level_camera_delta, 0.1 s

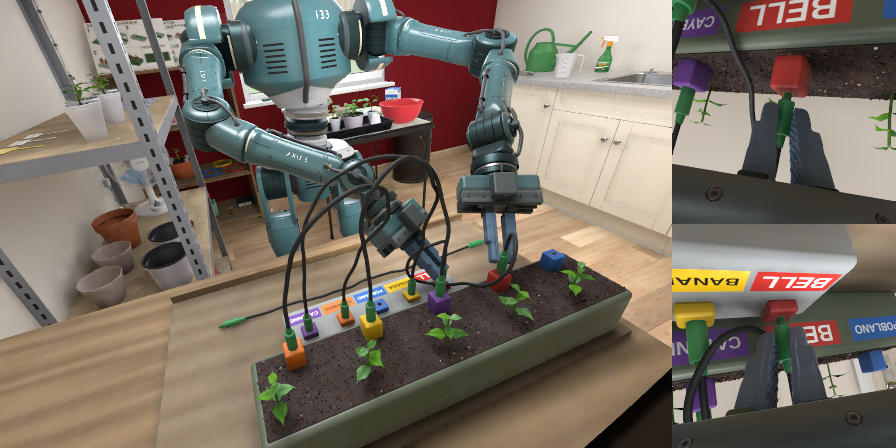R 143 351 419, 60 64 -48, 64 -2 77, 11. L 219 293 371, -14 64 -76, 98 0 -18, 11. Base. Camera 440, -4 51 86, 100 9 0

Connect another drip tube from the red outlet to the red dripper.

R497525499503500504489 L502527502506500499489 B500500500
